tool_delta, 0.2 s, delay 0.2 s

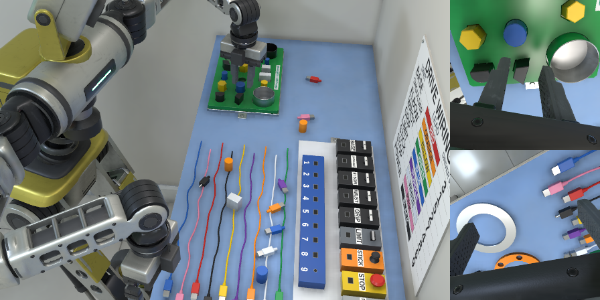R -120 818 522, 0 100 0, 36 0 93, 110. L 46 875 1190, 0 100 0, 90 0 -43, 33. Base. Camera 1800, 0 69 72, 100 0 0

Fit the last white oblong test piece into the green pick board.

R500500500 L398540500500499555500 B500500500
